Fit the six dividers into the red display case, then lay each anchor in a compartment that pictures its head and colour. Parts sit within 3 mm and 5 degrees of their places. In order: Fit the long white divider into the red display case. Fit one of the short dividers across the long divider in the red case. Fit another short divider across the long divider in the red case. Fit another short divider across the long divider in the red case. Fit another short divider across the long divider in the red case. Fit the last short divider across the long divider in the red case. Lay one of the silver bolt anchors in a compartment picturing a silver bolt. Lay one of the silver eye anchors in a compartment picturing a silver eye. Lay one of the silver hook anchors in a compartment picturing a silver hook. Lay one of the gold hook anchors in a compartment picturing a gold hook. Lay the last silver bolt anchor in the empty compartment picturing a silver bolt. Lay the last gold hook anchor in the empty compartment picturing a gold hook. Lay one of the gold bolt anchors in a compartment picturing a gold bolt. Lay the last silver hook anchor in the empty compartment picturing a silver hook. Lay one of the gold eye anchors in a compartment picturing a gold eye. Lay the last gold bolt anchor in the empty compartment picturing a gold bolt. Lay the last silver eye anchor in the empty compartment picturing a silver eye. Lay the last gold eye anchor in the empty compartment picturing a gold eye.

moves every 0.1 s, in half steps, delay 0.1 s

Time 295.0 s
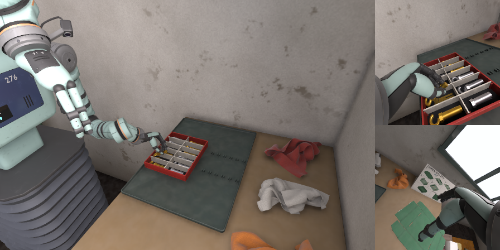C534 R451547332500600500569500428081t513490603i518589604m503590605e385491294 L470644422547587483465501406006t512471605i520453605m505452605e386627454

L498512502
L498508500
Le507500505
hold
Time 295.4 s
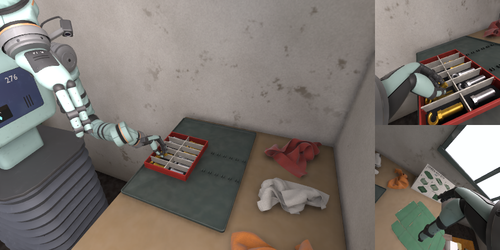C534 R451547332500600500569500428081t513490603i518589604m503590605e385491294 L470647422547587483465501406006t512471605i520453605m505452605e386627455

hold
hold
hold
Lt502484494i498507497m500506497
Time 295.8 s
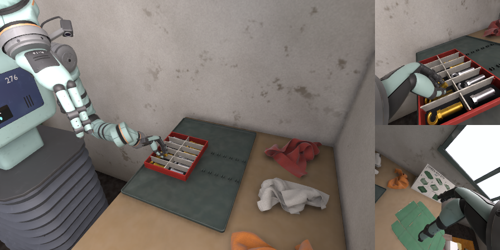C534 R451547332500600500569500428081t513490603i518589604m503590605e385491294 L470647422547587483465500406006t512471605i520453605m505452605e386627455

Lt500495498i499502499m500502499
Lt500501500i500499500m500499500
Lt500501500m500499500
Lt500502500i500498500m500498500
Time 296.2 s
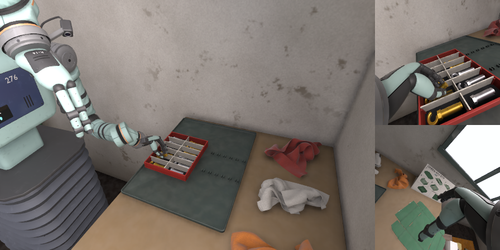C534 R451547332500600500569500428081t513490603i518589604m503590605e385491294 L470647422547587483465500406009t512473605i520452605m505451605e386627455

Lt500502500i500498500m500498500
Lt501506500i500492500m500492500
Li500492500
Lm500495500
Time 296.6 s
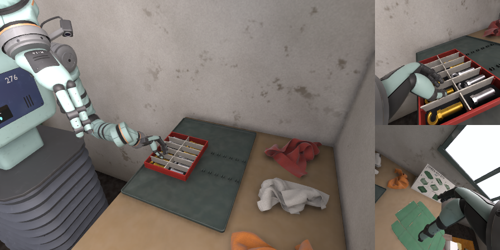C534 R451547332500600500569500428081t513490603i518589604m503590605e385491294 L470647422547587483465500406020t513477605i520446605m505445605e386627455

hold
hold
hold
Lm500498501
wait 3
L498494500m500497500
L498486500
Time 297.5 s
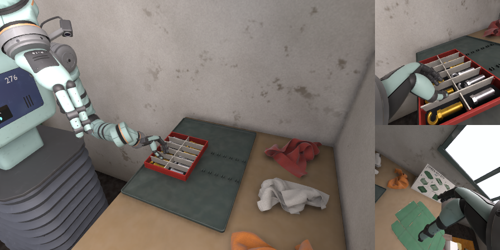C534 R451547332500600500569500428081t513490603i518589604m503590605e385491294 L470647422547587483465501406024t513479605i520443605m505443606e386627455

L498478500t500499500m500499500
L498474500m500501500
L498474500
L498482500
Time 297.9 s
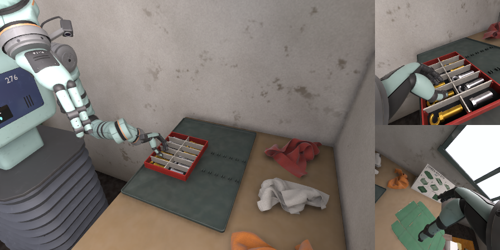C534 R451547332500600500569500428081t513490603i518589604m503590605e385491295 L470642422547587483464500407023t513478605i520443605m505442605e386628453

Lm500501500
hold
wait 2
L500482502t500502500i500498500m500498500
L503462508501506504500t500508500i500493500m500492500e512498496
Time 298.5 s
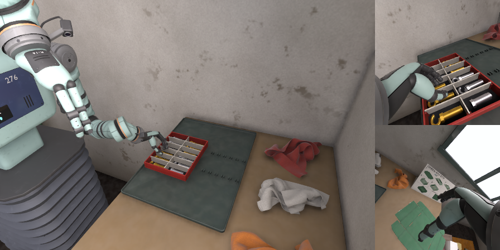C534 R451547332500600500569500428081t513490603i518589604m503590605e385491294 L470641422547587483465501406023t513478605i520443605m505443605e386628452

L511440521502522512500t500513500i500487500m500487500e527496508
L524426539503538520500t500517500i500484500m500484500e545494520
L537440557506556529500t500518500i500482500m500483500e563488543
L544460568509570535500t500518499i500482500m500482500e574478562
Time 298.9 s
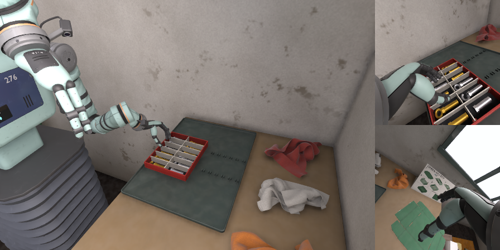C534 R451547332500600500569500428081t513490603i518589604m503590605e385491294 L474629428532592476446497416052t513493605i520428606m505428606e396626457

L547476572515576534500t500515498m500485500e575464582
L547488570519576534500i500493499e572450595
L542494565522572529500i500497499
L537494557522566523500
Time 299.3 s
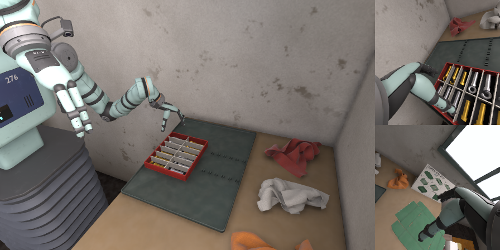C534 R451547332500600500569500428081t513490603i518589604m503590605e384491294 L483625444493598481411486457081t513510604i520412605m505411606e411616475

L524496541516546516500
L513496522511526508500
L503496508505512503500
Li500496499
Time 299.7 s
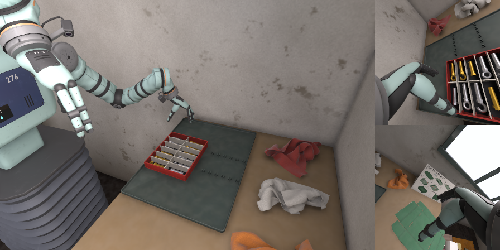C534 R451547332500600500569500428081t513490603i518589604m503590605e384491294 L488625452479598496404479484081t513510603i520415606m505410606e416611481

L498498500
hold
hold
L497496490501506494500
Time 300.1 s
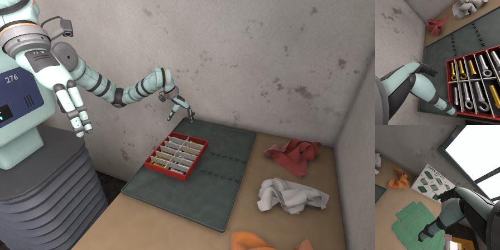C534 R451547332500600500569500428081t513490603i518589604m503590605e384491294 L488625452479598496404479484081t513510603i520412605m505410606e416611481

L493496479502516486500
L489496463502530471500
L485498450500544458500
L483506442497552450500
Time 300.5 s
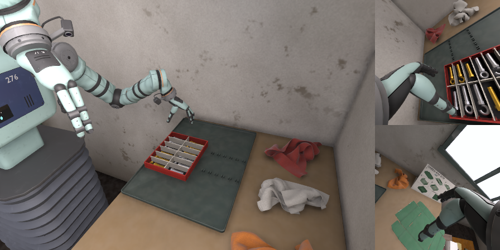C534 R451547332500600500569500428081t513490603i518589604m503590605e384491295 L487625447494600500400494501081t513510603i520411605m505410606e408613483

L483520440492554449500
L484546448487548455500
L488566461487538466500
L493560479491522479500
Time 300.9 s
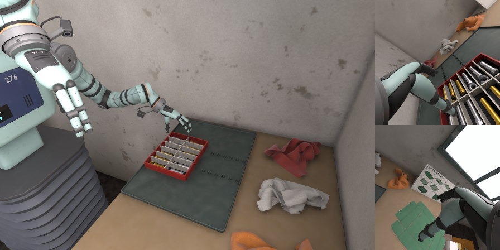C534 R451547332500600500569500428081t513490603i518589604m503590605e385491294 L485633434527596490411528535081t513510603i520411605m505410606e392615487

L497542490495510491500
L497522496
hold
hold
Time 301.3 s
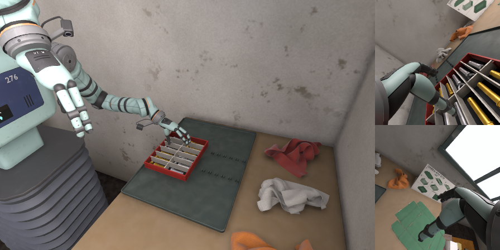C534 R451547332500600500569500428081t513490603i518589604m503590605e385491294 L485641432532594485416535541081t513510603i520411605m505410606e390615487

hold
L498506500
L498518500
L498522498
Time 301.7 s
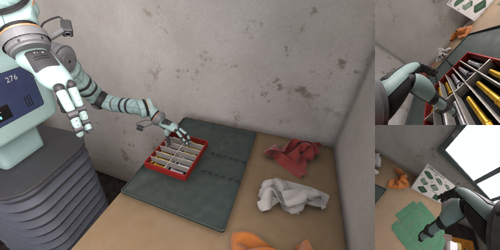C534 R451547332500600500569500428081t513490603i518589604m503590605e385491294 L485643432532593485416535541081t513510603i520411605m505410606e389615487

L498520498
L498516500
L498510500
L498506500
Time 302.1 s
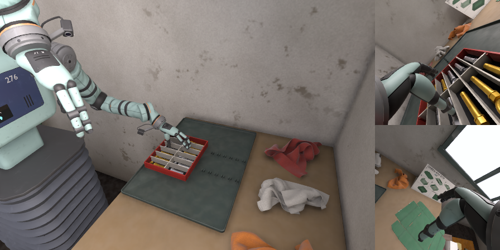C534 R451547332500600500569500428081t513490603i518589604m503590605e385491294 L485647432532593485416535541081t513510603i520411605m505410606e389616486

L498504498
L498500500
hold
L501500504498500498500
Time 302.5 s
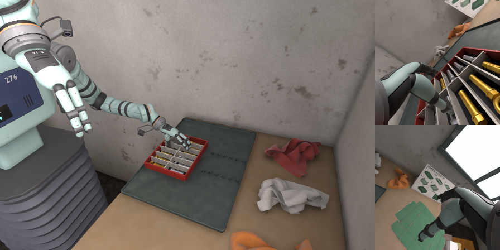C534 R451547332500600500569500428081t513490603i518589604m503590605e385491294 L485648432532594485416535541081t513510603i520411605m505410606e389616486

L501498504
L498496502
L498492498
L498482498
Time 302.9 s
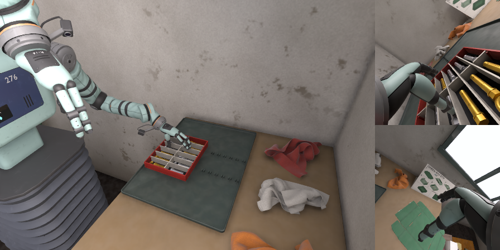C534 R451547332500600500569500428081t513490603i518589604m503590605e385491294 L486647433532593484416536540081t513511603i520411605m505410606e389616486

L498474500
L498468500
L498466498
L498478498
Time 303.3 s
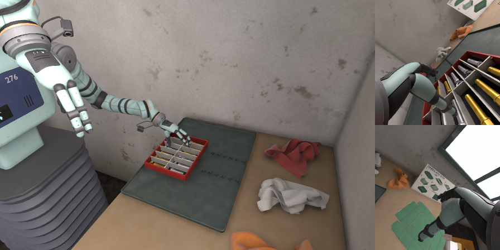C534 R451547332500600500569500428081t513490603i518589604m503590605e385491294 L486642433532593484416536540081t513510603i520411605m505410606e390615488

L498490498
hold
hold
L511498494
L531498487
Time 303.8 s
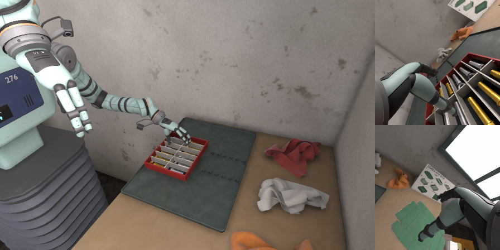C534 R451547332500600500569500428081t513490603i518589604m503590605e385491294 L486641433532593484416536540081t513510603i520411605m505410606e391615487

L561496475
L588496465
L601496459502500500500
L599496461
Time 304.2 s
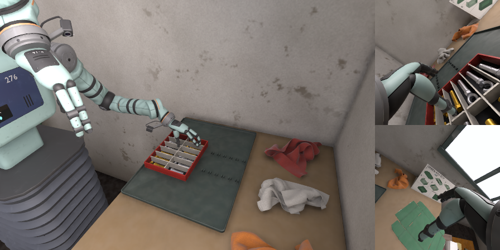C534 R451547332500600500569500428081t513490603i518589604m503590605e385491295 L501641427532593484416536541081t513510603i520411605m505410606e408615480

L571494471
L540494482500498500500
L515494492
hold
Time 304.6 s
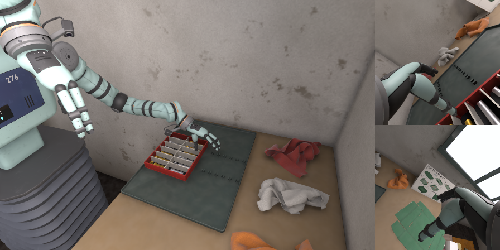C534 R452547332500600500569500428081t513490603i518589604m503590605e384491294 L516641421532594485416535540081t513510603i520411605m505410606e418613474

L498496500
hold
hold
L498508498
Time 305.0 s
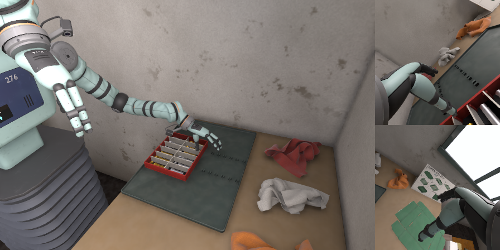C534 R451547332500600500569500428081t513490603i518589604m503590605e384491294 L516641421532594485416535540081t513510603i520411605m505410606e419613474

L498518498500502498500
L498526500
L498530500
L498526500
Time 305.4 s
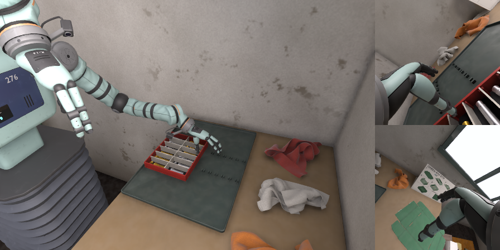C534 R451547332500600500569500428081t513490603i518589604m503590605e384491294 L516646421532593484416536541081t513511603i520411605m505410606e418614473

L498516500
L498506498
L496502501
hold
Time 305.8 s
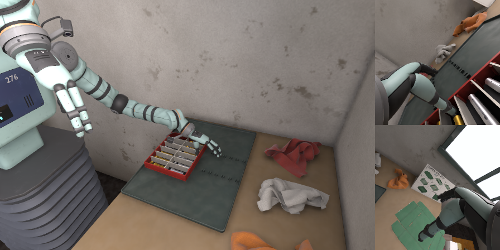C534 R451547332500600500569500428081t513490603i518589604m503590605e384491294 L516650421533593484416536541081t513511603i520411605m505410606e418614473

L494498499
L492496497
hold
L498492500
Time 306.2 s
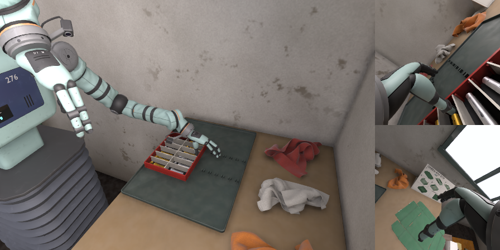C534 R451547332500600500569500428081t513490603i518589604m503590605e384491294 L515650421533593484416536541081t513511603i520411605m505410606e417615473

L500488500e501502494
L498478498
L496468499
L498460500
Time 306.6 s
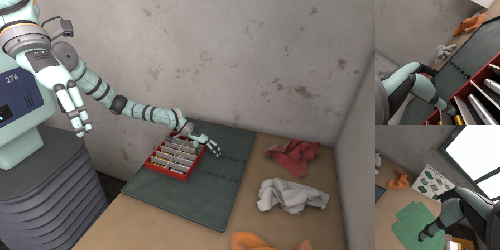C534 R451547332500600500569500428081t513490603i518589604m503590605e384491294 L515647421532593484416536541081t513511603i520411605m505410606e417615473

L500460500
L500474500
L498488500
hold
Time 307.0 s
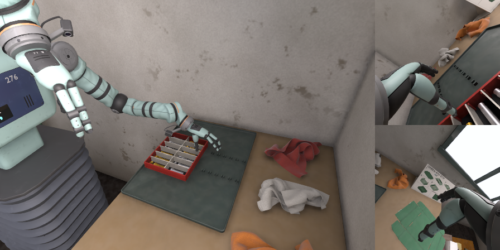C534 R451547332500600500569500428081t513490603i518589604m503590605e384491294 L515641421533593484416536541081t513511603i520411605m505410606e418614474

hold
L489482508503500508500
L479462519509500517500
L461440540515500530500
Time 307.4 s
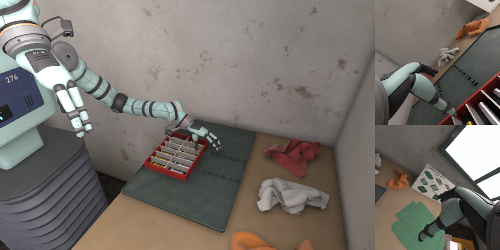C534 R451547332500600500569500428081t513490603i518589604m503590605e384491294 L513639423529595486415532541081t513511603i520411605m505410606e418612476

L444426559521500545500
L435440566526500553500
L437462564526500553500
L454480547518500540500
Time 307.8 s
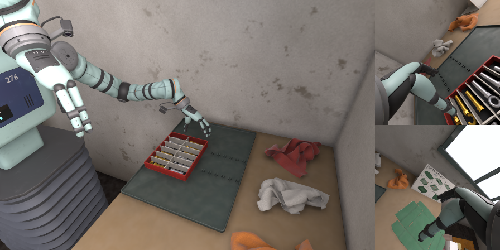C534 R451547332500600500569500428081t513490603i518589604m503590605e384491294 L501627436497600502410496543081t513511603i520411604m505410606e424600488

L472490528512502525500
L486496512
L494496503
L498496500500498502500
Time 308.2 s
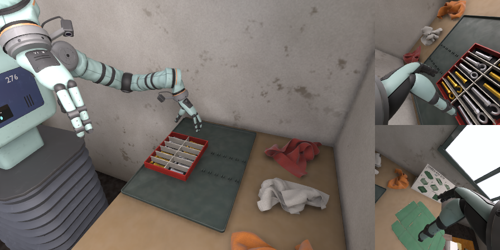C534 R451547332500600500569500428081t513490603i518589604m503590605e384491294 L495626442482598509412480543081t513511603i520411604m505410606e426596491

hold
hold
L489498494497500490500
L480498487491500479500
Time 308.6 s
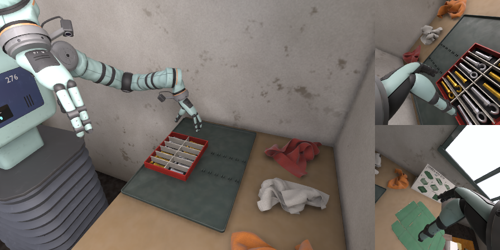C534 R451547332500600500569500428081t513490603i518589604m503590605e384491294 L495625442482598509412480542081t513511603i520411604m505410606e425597491

L466506475480502460500
L455520466474502445500
L453542468474500445500
L460564476477498453500
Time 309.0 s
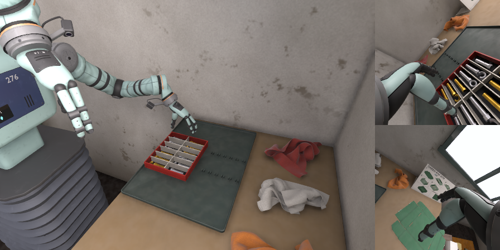C534 R451547332500600500569500428081t513490603i518589604m503590605e384491294 L489629435513599493411515544081t513511603i520411605m505410606e402610490

L473560484485500468500
L487542492494500485500
L495522497
hold
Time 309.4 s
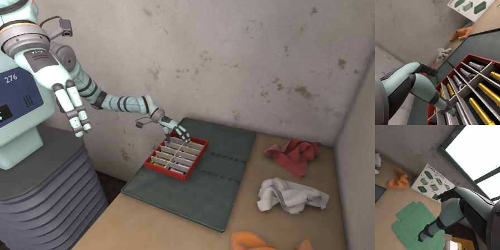C534 R451547332500600500569500428081t513490603i518589604m503590605e385491294 L485640432532594484416535541081t513511603i520411605m505410606e389616486

hold
hold
L498508500
L500518500500500498500
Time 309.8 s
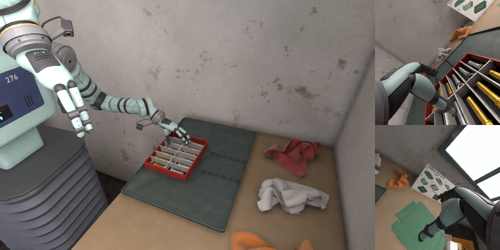C534 R451547332500600500569500428081t513490603i518589604m503590605e385491294 L485641432532593484416535541081t513511603i520411605m505410606e389616486

L500522500
L498522500
L498518500
L498512498
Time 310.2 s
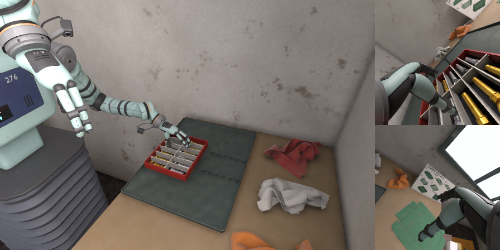C534 R451547332500600500569500428081t513490603i518589604m503590605e385491294 L485646433533593484416536541081t513511603i520411605m505410606e388617485

L498506498
L498502498
L498502500
L501502504
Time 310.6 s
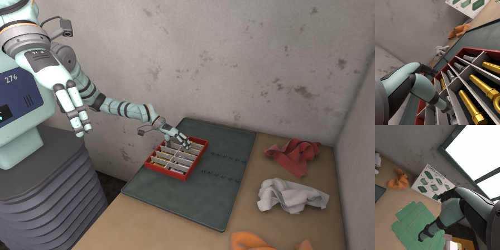C534 R451547332500600500569500428081t513490603i518589604m503590605e385491294 L485648432532593484416536541081t512510603i520411605m505410606e388617485

hold
L501500504
L498498502
L498492500
